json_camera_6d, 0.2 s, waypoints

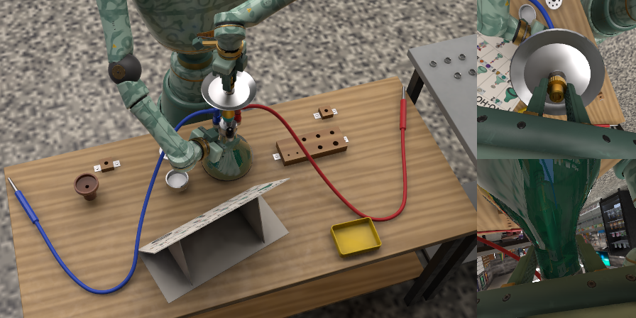R -32 -73 1932, 62 -32 72, -72 -60 36, 57. L -25 -210 1716, -2 55 83, 43 -75 50, 27. Base. Camera 1719, 3 -55 -84
{"right": {"position": [-0.032, -0.073, 1.932], "rotation": [-0.317, 0.737, 0.597, -0.717, -0.598, 0.357], "gripper": 0.057}, "left": {"position": [-0.025, -0.210, 1.716], "rotation": [-0.903, -0.367, 0.225, 0.430, -0.750, 0.503], "gripper": 0.027}, "base": [0.000, 0.000, 0.000]}

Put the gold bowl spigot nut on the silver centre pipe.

{"right": {"position": [-0.032, -0.074, 1.931], "rotation": [-0.315, 0.737, 0.598, -0.717, -0.598, 0.358], "gripper": 0.051}, "left": {"position": [-0.025, -0.208, 1.720], "rotation": [-0.903, -0.368, 0.223, 0.430, -0.749, 0.504], "gripper": 0.021}, "base": [0.000, 0.000, 0.000]}
